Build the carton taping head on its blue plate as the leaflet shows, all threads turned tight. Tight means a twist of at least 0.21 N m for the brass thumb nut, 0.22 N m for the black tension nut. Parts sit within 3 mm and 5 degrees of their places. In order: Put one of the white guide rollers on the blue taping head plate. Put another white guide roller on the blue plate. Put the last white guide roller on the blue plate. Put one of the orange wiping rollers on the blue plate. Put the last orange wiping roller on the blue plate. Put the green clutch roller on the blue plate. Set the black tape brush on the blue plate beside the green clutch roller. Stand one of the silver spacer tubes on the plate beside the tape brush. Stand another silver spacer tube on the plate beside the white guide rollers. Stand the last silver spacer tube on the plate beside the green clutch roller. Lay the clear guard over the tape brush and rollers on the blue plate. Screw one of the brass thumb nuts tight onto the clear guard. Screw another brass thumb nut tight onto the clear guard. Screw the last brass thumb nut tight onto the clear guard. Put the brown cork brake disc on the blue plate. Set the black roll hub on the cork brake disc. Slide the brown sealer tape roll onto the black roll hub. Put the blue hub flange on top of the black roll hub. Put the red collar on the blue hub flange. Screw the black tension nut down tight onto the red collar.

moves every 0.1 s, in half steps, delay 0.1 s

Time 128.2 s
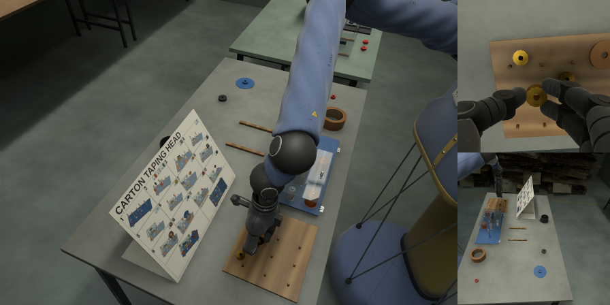C546 R523691368499600500544501590016t500480676i515519678m485519678e564560465

R546470617502442498500
R548480618502440498500e521440598
R548488616502442498500
R548490616502442498500
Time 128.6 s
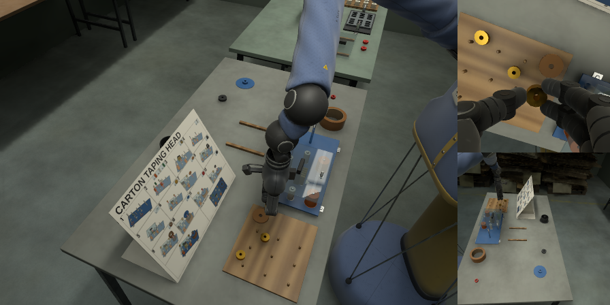C546 R533686393499600500501500600016t500480676i515519678m485519678e569546487

R548494618502442498500
R548498618500442498500e531464596
R548500616500442498500e534466591
R548498616502442500500e538468588
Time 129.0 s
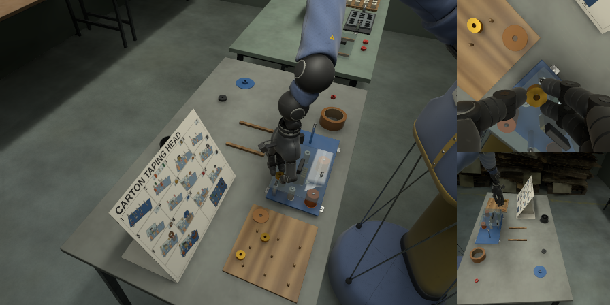C546 R543685419499600499458500591016t500480676i515519678m485519678e576537509

R548500616502442500500e540474588
R547502613502446498500e542478587
R546502607502454498500e541484583
R542504597502464500500
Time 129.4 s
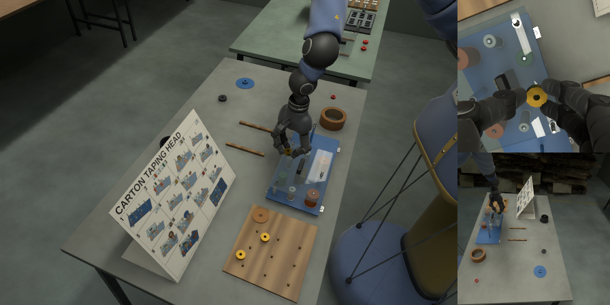C546 R553686445500600499425500566016t500480676i515519678m485519678e586531528

R533504575502480500500e521516579
R524506552502492500500e506538574
R513506530e497540554
R505506515e495532534
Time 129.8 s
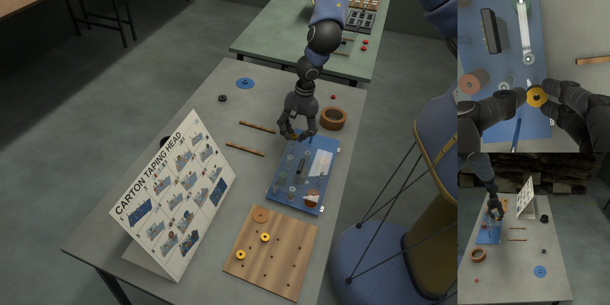C546 R559687460500600499416500555016t500480676i515519678m485519678e589536544

hold
hold
R503496497
hold
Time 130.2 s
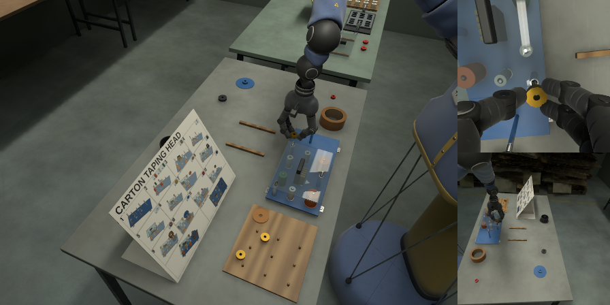C546 R559688462500600500416500555016t500480676i515519678m485519678e589538545

hold
hold
R501498496
R501498494
hold
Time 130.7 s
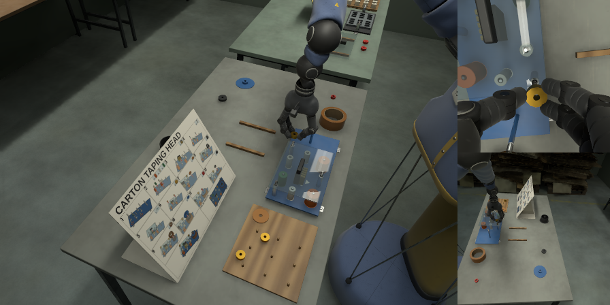C546 R560688462500600500416500555016t500480676i515519678m485519678e589538545

hold
hold
R504506499e492520512
R505514497e485534518
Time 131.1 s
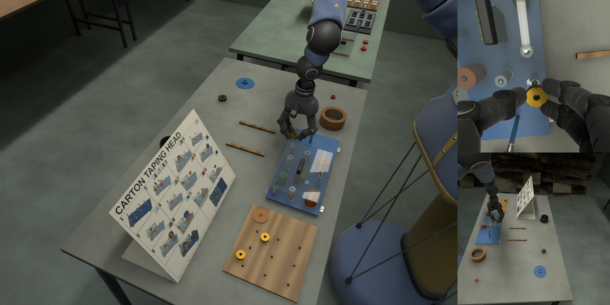C546 R559688461500600500416500555016t500480676i515519678m485519678e588539545

R503518497e483540518
R503518497e483538516
R503518497
R503516497
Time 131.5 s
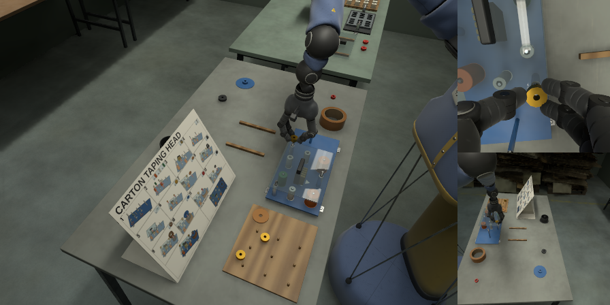C546 R560693461500600500416500555016t500480676i515519678m485519678e584546548

R502512498
R502508500500502500500
R502504498500516500500
R502500498500534500500
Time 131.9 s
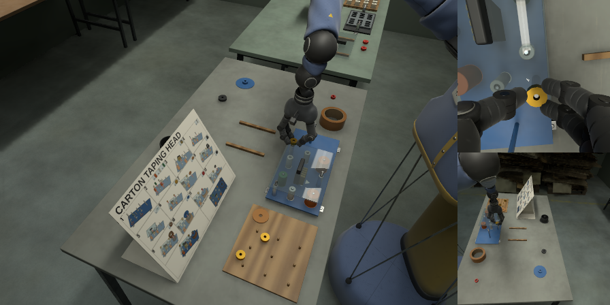C546 R560696461500600500417500555016t500480676i515519678m485519677e583548547

R502500498500560500500
R500500498500582500500e496518509
R500500498500592500500
R500500498502596500500
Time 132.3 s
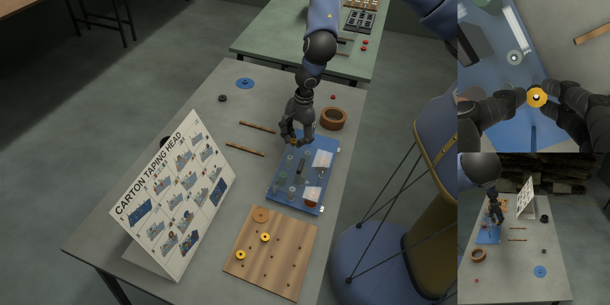C546 R560696461500600500454500589016t500480676i515518678m485519677e583551549

R500500498502600500500e494520510
R500500498500600500500
R500500498500598500500e497520515
R500500500500598500500
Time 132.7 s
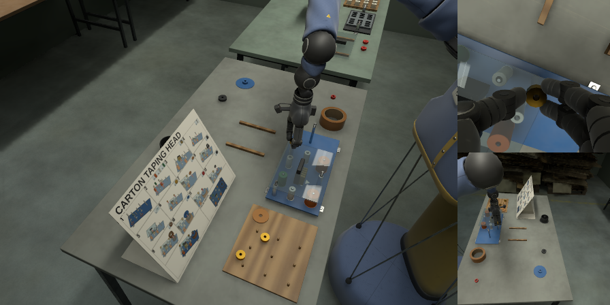C546 R559696461500600500526500597016t500480676i515518678m485519677e582555551

R500500500500598500500e499518513
R500500500500598500500
R500500500502600500500
R500500500500600500500e499520513
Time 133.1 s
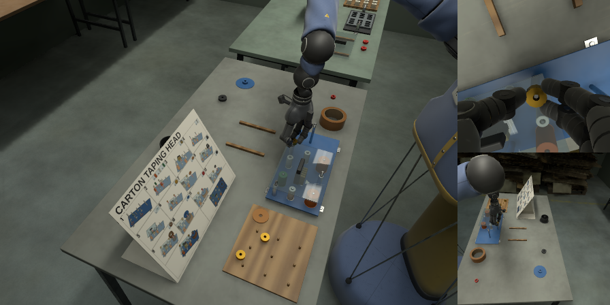C546 R559696461500600500584500554016t500480676i515518678m485519677e581559554

R502500500500598500500
R502500500500596500500
R502500500502596500500e496520511
R502500500502594500500
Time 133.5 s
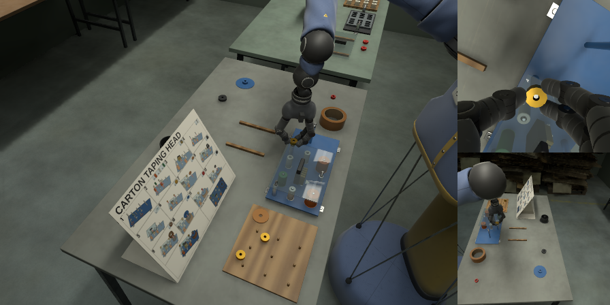C546 R558696462500600500599500483016t500480676i515518678m485519677e581562556

R504500499500594500500e500516510
R504500499500594500500
R504500499500594500500
R504500499502594500500e498518511
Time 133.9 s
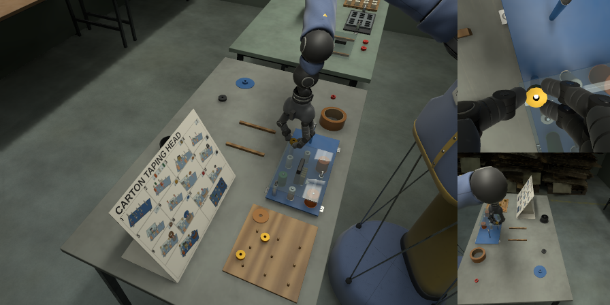C546 R559696462500600500564500423016t500480676i515518678m485519677e581565558

R504500499502592500500
R503500497500590500500e499514506
R503500497500590500500e502496502
R503500497500592500500
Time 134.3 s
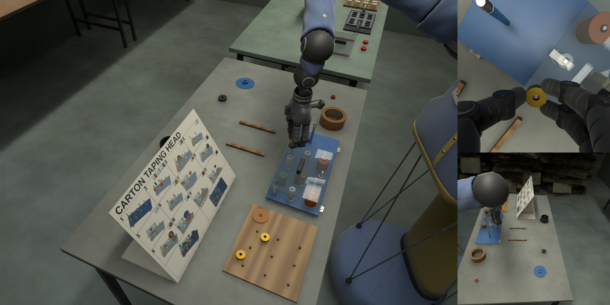C546 R559696463500600500500500400016t500480676i515518678m485519677e581566558

R505500497502594500500e499510504
R503500497502594500500
R503500497500592500500e499514506
R503500497500592500500
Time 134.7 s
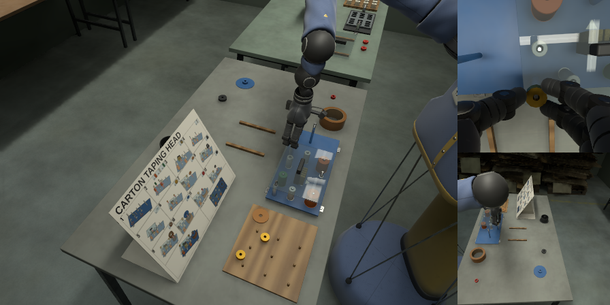C546 R560696462500600500435500424016t500480676i515518678m485519677e580568559

R503500495500594500500
R503500495500572500500e499512504
R502500498500536500500
hold
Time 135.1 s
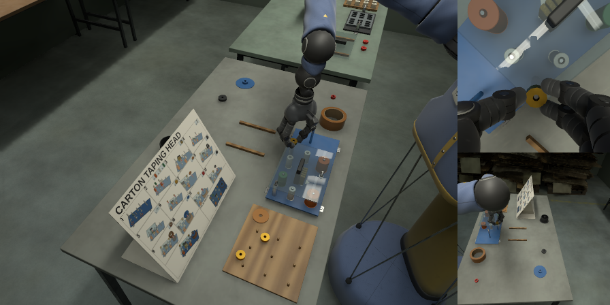C546 R560696462500600500404500472016t500480676i515518678m485519677e580570560

hold
Rt500509497i500493497m500493497
R502500498502496500500t500503499i500498499m500498499
R502500500502488500500t500499500i500501500m500501500
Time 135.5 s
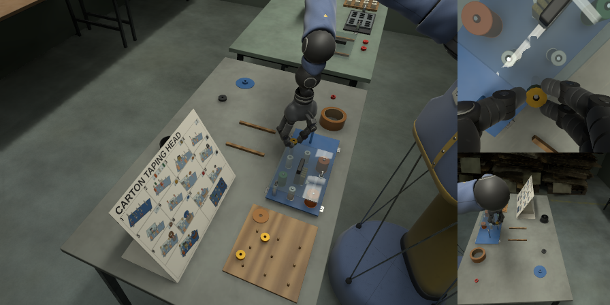C546 R560696462500600500404500473017t500480676i515519678m485519677e580570559

R502500500500474500500t500498500i500502500m500502500
R502500500500446500500t500497500i500503500m500503500
R502498500500420500500t500496500i500503500m500504500e502494502
R500496498500410500500t500497500
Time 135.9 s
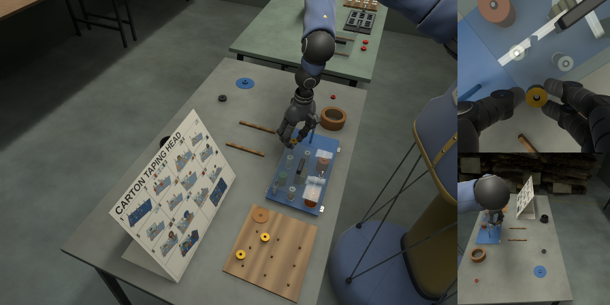C546 R560696462500600500421500439024t500476676i515523678m485523677e580569559

R500496498500408500500t500499500i500501500e504488501
R500498500500406500500t500499500i500502500
R500498500500406500500e504490501
R500498498500408500500t500498500m500501500
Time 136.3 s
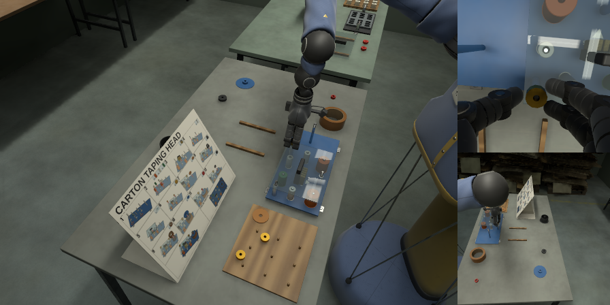C546 R560696463500600500479500402027t500475676i515524678m485524677e580566558

R498496498500408500500i500501500m500501501e503488497
R498496498500406500500
R499498496500406500500e502490498
R501498496500408500500
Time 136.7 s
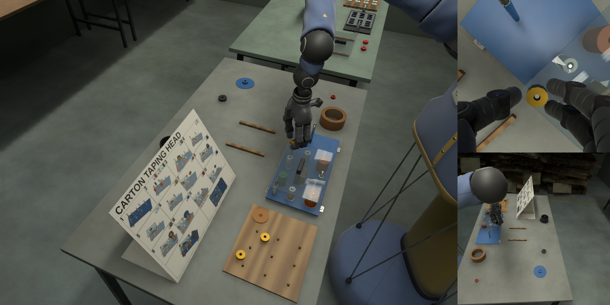C546 R559696463500600500548500412030t500473676i515525678m485525678e581563557

R501498496500408500500e501488496
R501498496500408500500
R499496496498406502500e505486495
R501496496498404502500
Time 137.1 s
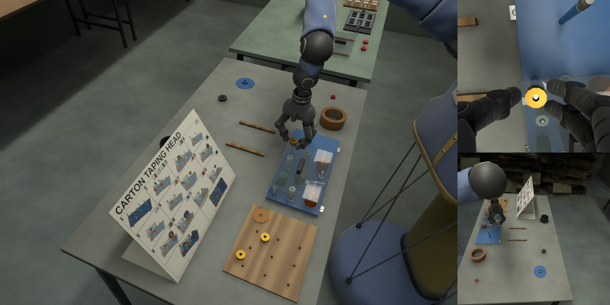C546 R559696462500600501590500456030t500473676i515525678m485525678e581561555

R501496496500404500500e503488493
R501498496500404500500
R501498494500404500500e500488492
R503498495500404500500
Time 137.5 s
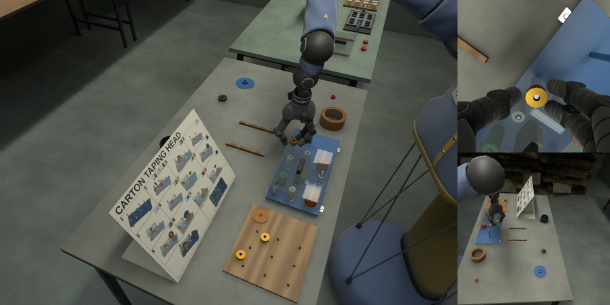C546 R558696461500600500593500536030t500473676i515525678m485525678e581556552

R505496497500402500500e504482491
R505498497500402500500
R503496495500402500500
R503498497500404500500e503488495
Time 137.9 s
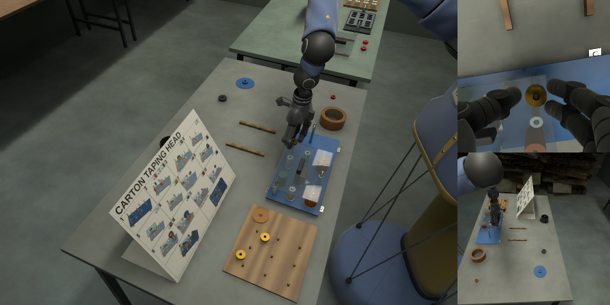C546 R559696461500600501544499590030t500473676i515525678m485525678e582553549

R506498499498404500500
R505496497498402500500e505486495
R504496499500404500500
R504498499500404500500e504486491
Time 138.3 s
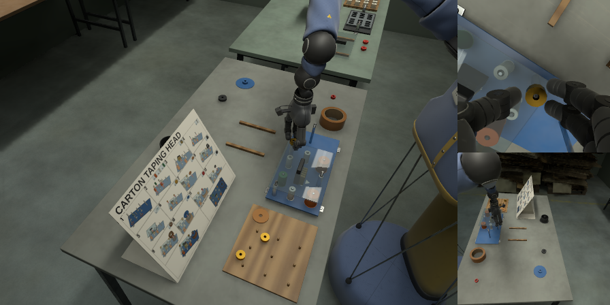C546 R560696461500600500472500596030t500473676i515525678m485525678e583549547

R504498499500402500500
R504496499500404500500e505486495
R504496499498404500500
R502498500500406500500e505486495
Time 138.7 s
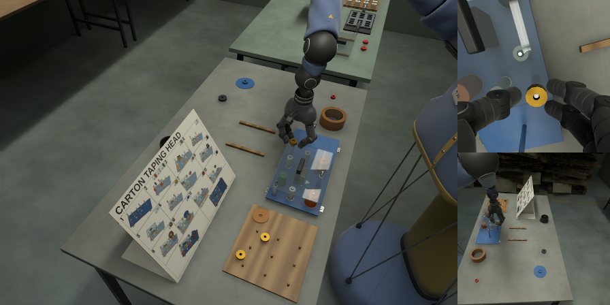C546 R560696461500600500415500553030t500473676i515525678m485525678e584545545

R502498502500428500500
R502498498500466500500
hold
hold
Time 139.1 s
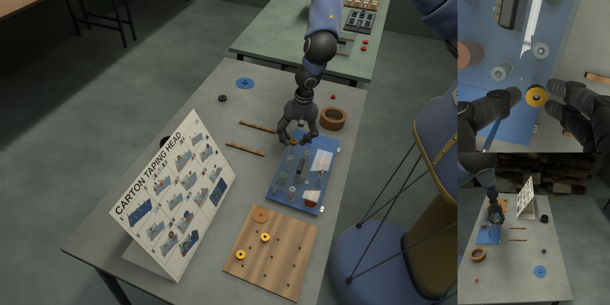C546 R560696462500600500402500522030t500473676i515525678m485525678e584544544

hold
R502496500t500504501i500495500m500495500
R504494499500502500500
Rt500504500i500495500m500494500
R502498498500504500500t500506500i500499500m500494500
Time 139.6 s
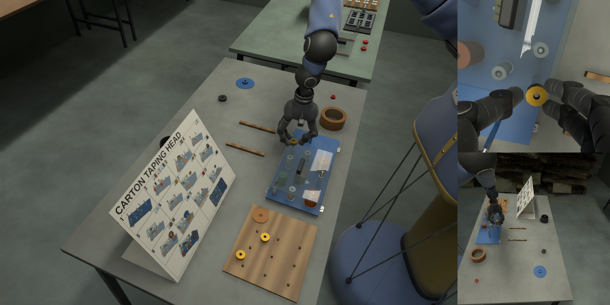C546 R560695462500600500403500523022t500477677i515522678m485521678e585543545

R501498496500508500500t500506500m500494500
R502498498500514500500t500502500m500500499
R502498498500530502500t500504498i500495499m500495498
R501498496500550502500t500509495i500491497m500491496e497508503
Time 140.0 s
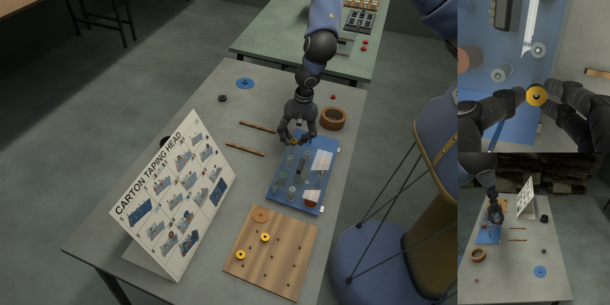C546 R560695462500600500407500536019t500479677i515522678m485519678e585544545

R501498496502570500500t500511495i500490497m500490497
R501498496502586500500i500492497
R499498496500594500500t500511496i500491497m500491497e495520515
R499496496500594500500t500512495i500490496m500490496
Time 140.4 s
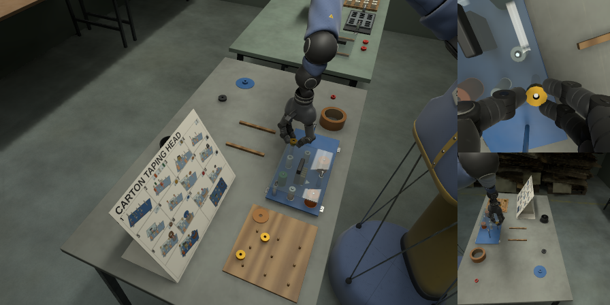C546 R560696461500600500444500583017t500480676i515520678m485518678e583547546

R499496496500594500500i500491497e497520513
R499498496500594500500
R500496498500594500500e497518515
R498496498500594500500
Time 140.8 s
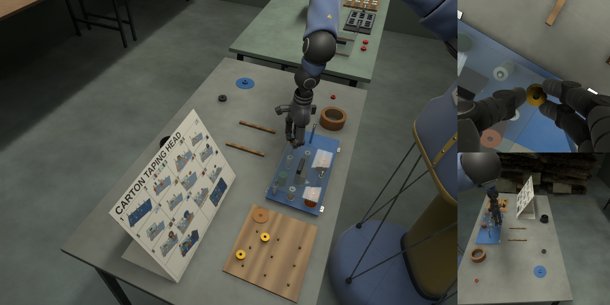C546 R559696461500600500512500599016t500480676i515519678m485518678e583551549

R498498498500594500500
R498496498502594500500e497520513
R498496500502594500500e500512508
R500496500500594502500
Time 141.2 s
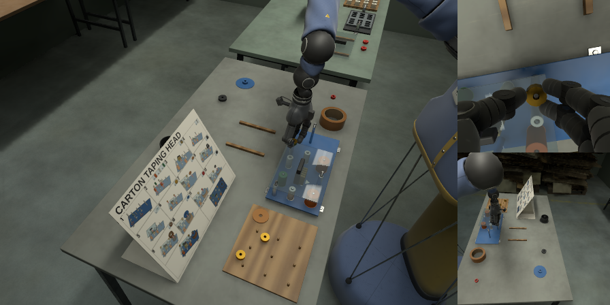C546 R559696461500600500575500567016t500480676i515519678m485518678e582554551

R500496500500594502500e500518516
R500498502500594500500
R500496502502594500500e497520513
R502496502502594500500e498516511
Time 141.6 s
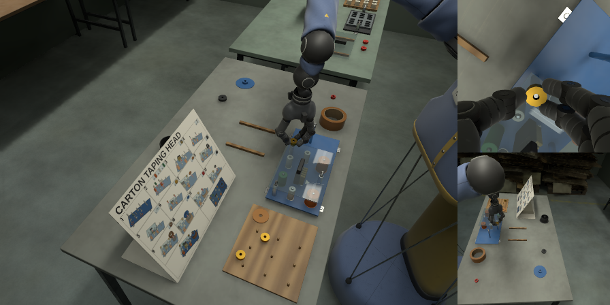C546 R559696462500600500599500510016t500480676i515519678m485518678e582557553

R502498502500594500500
R502496502500594500500e501516514
R504496501502594500500
R504496501502594500500e500516510
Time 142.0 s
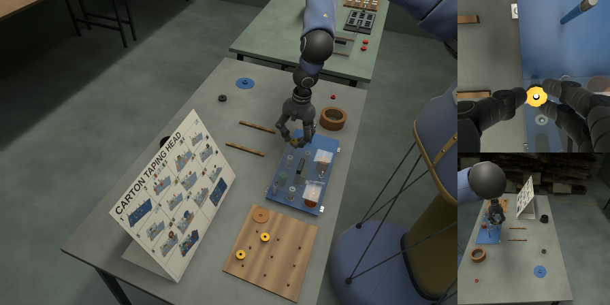C546 R559696462500600500576500435016t500480676i515519678m485518678e581561556

R504496501500594500500
R506496501500594500500e501516512
R506496499502594500500
R506498499502594500500e497514507
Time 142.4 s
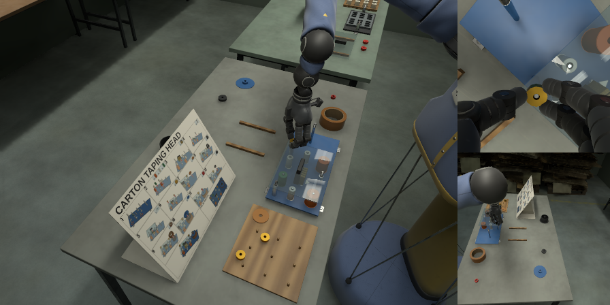C546 R559696463500600500515500401016t500480676i515520678m485518678e581564558

R505496497500594500500
R505496497500594500500e500516508
R505496497502594500500
R505496497502594500500e497516507
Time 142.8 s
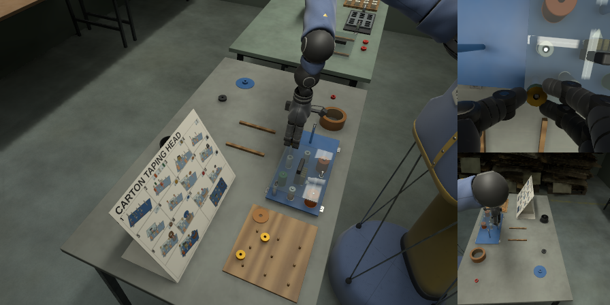C546 R560696463500600500446500416016t500480676i515520678m485518678e580567559

R505498495500594500500
R505496495500594500500e500516508
R503496495500582500500
R503496495500546500500
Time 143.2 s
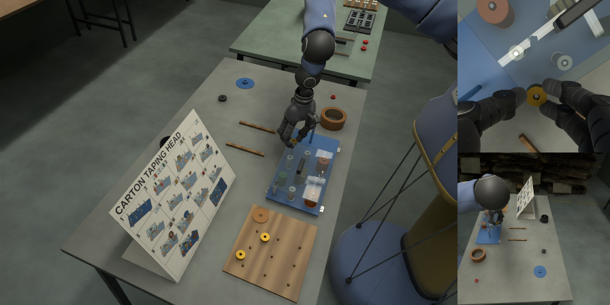C546 R560696462500600500405500468016t500480676i515520678m485518678e580570560

hold
hold
Rt500511496m500491497
R502496498500496500500t500505499i500496499m500496499
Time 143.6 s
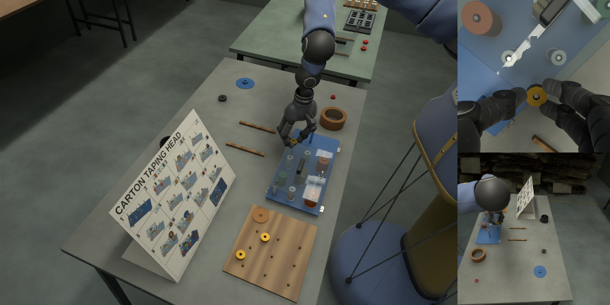C546 R560696462500600500403500474016t500480676i515520678m485518678e580570560

R502496498500488500500t500499500i500501500m500501500
R502496498500476500500t500498500i500502500m500502500e502494500
R502498498500448500500t500497500i500503500m500503500
R502498500500422500500t500497500i500503500m500504500
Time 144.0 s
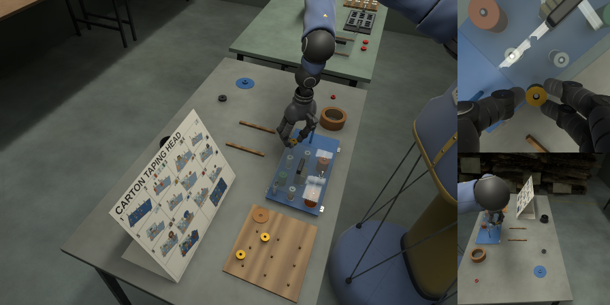C546 R560696462500600500411500454021t500477676i515522678m485521678e580569559

R500498500500410500500e504490499
R500496500500406500500
R500496500500406502500t500499500i500501500m500502500e503488497
R500498500500408502500t500498500i500501500
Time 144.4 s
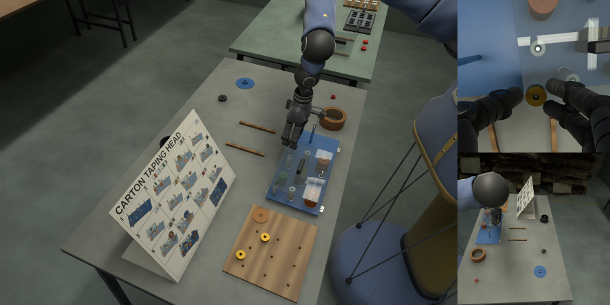C546 R560696463500600500462500408026t500475676i515524678m485524678e581566559

R500498498500408500500e503490497
R499498496500406500500m500501500
R498496498500406500500e503490495
R500498498500408500500
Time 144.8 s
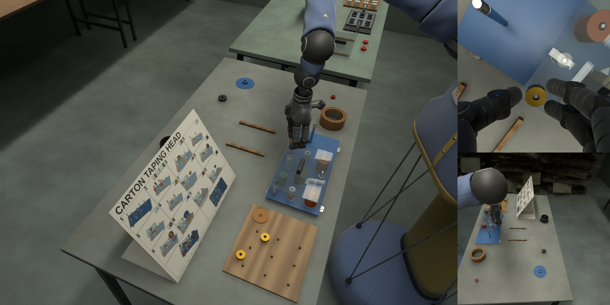C546 R559696463500600500531500405029t500474676i515525678m485525678e581563557

R501498496500408500500e501490496
R501498496500408500500
R499496496500408500500e503486493
R499498496500406502500
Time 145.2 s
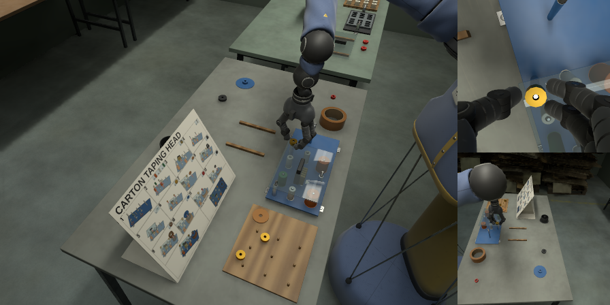C546 R559696462500600500585500448029t500473676i515525678m485525678e581560555

R501496496500404502500e501490494
R503498495500404500500e501490494
R501498496500404500500
R501498496500404500500e503486493
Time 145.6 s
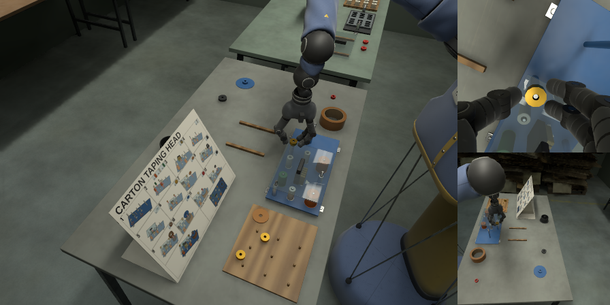C546 R559696462500600501598500518029t500473676i515525678m485525678e581557553

R503496495500402500500
R505496495500402500500e503486493
R505498495498404500500
R503498495498404500500e505486495
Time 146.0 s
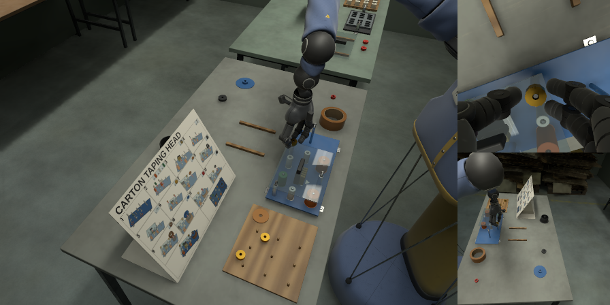C546 R559696461500600500561500580029t500473676i515525678m485525678e582554551

R504498499500404500500
R503496497500402500500
R503498497500402500500e503488493
R504498499500404500500
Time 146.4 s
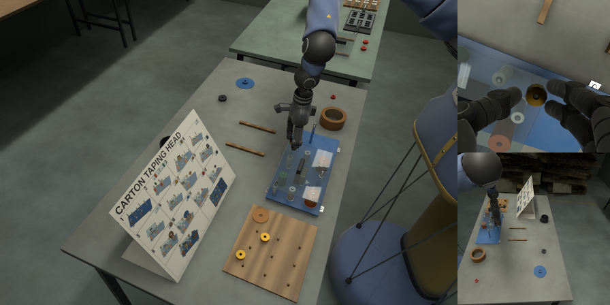C546 R559696461500600500491500600029t500473676i515525678m485525678e583550548

R506496499500404500500e505486493
R504496499500404500500
R504498499500402500500e505484493
R504498501498404500500
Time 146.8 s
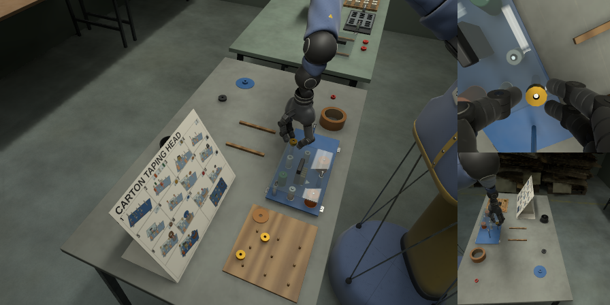C546 R560696461500600501426500567029t500473676i515525678m485525678e584546545

R502496500500406500500e505486495
R502498500500428500500
R502498498500466500500
R502498500
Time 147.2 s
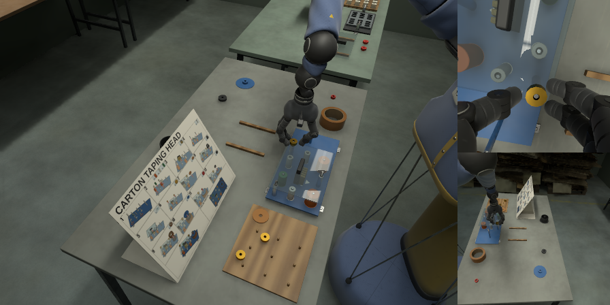C546 R560696461500600500403500523029t500473676i515525678m485525678e584544544

hold
hold
Rt500504500i500495500m500495500
R503498495500502500500
Rt500504500i500495500m500495500
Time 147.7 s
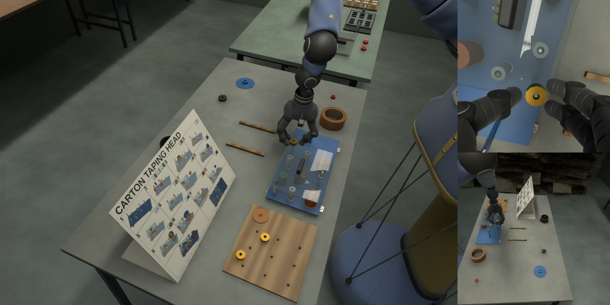C546 R560696462500600500403500523025t500475676i515523678m485523678e584544544

R502498498500504500500t500504500i500495500m500495500
R502498498500508500500t500504500i500500499m500499500
R502498498500514500500t500501501
R503498497500532500500t500504498i500495498m500495498e498504502
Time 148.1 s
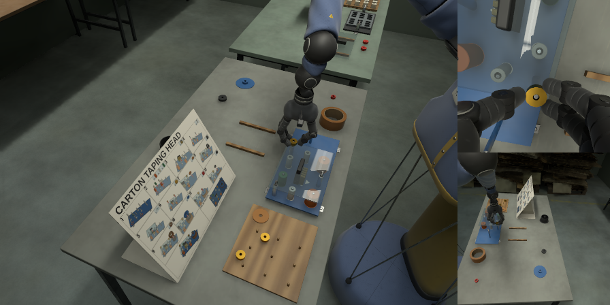C546 R560696461500600500404500528019t500479677i515521678m485521679e584544545

R502498498500550500500t500509497i500491498m500491497
R501498496502570500500t500513495i500488497m500488496
R501498496502586500500m500488496
R501496496500592500500t500512495i500489497m500488496e497518513
